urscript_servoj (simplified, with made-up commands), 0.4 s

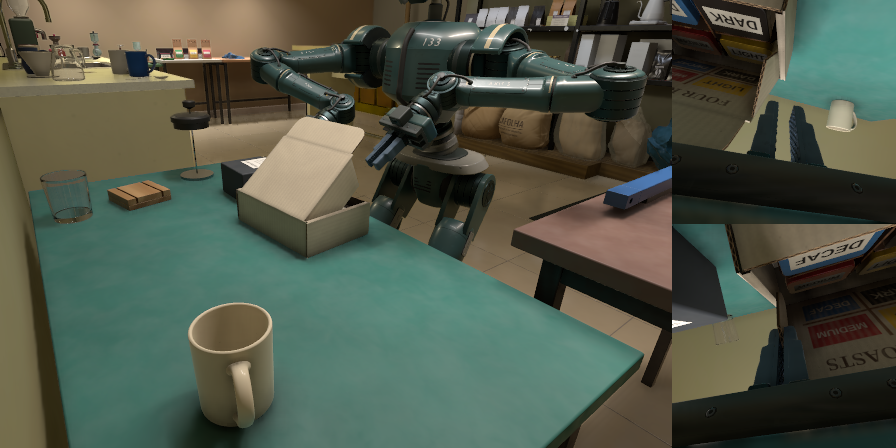R joints 86 28 -111 126 14 -93 112, 481 -77 132, 88 -2 -47, 4 100 3, 3. L joints 78 66 -87 138 32 -65 76, 463 189 174, 77 -17 -61, 17 98 -6, 14. Torso joints 370. Base. Camera 1094 720 397, -64 -65 -40, -72 70 2
right: servoj([1.5097, 0.4837, -1.9426, 2.1917, 0.2409, -1.6173, 1.9596])
right: rq_move(249)
left: servoj([1.3609, 1.1480, -1.5234, 2.4061, 0.5604, -1.1374, 1.3271])
left: rq_move(223)
set_torso([0.370])
set_base([0.000, 0.000, 0.0000])

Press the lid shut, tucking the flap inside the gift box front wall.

right: servoj([1.4944, 0.4754, -1.9612, 2.1871, 0.1989, -1.6305, 1.9735])
right: rq_move(246)
left: servoj([1.5324, 1.1589, -1.4852, 2.1476, 1.2172, -0.9614, 0.7724])
left: rq_move(131)
set_base([0.000, 0.000, -0.0001])
